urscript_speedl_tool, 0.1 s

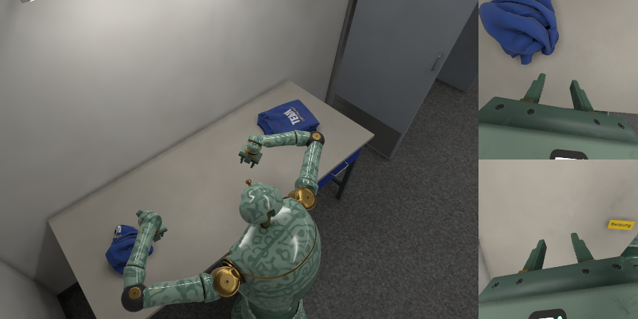R 8 1331 1058, -19 97 17, 90 24 -37, 50. L -418 1334 636, -15 98 14, 85 6 53, 49. Base. Camera 2342, -2 77 63, 100 3 0

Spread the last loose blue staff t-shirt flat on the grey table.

speedl(in_tool([0.000, 0.000, 0.000, 0.00, 0.00, 0.00]), a=5) # right
rq_move(140) # right
speedl(in_tool([0.000, 0.000, 0.000, 0.00, 0.00, 0.00]), a=5) # left
rq_move(141) # left
set_base([0.045, 0.302, -0.08])
